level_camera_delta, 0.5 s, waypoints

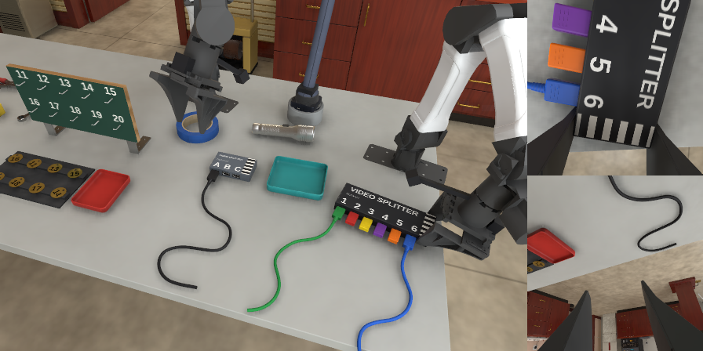R -126 423 588, -36 82 -45, 84 7 -54, 53. L 347 604 483, -19 98 9, 49 2 87, 70. Camera 1419, 2 69 72, 100 -2 0

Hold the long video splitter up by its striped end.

R673511478470500487472 L491439504480502476490
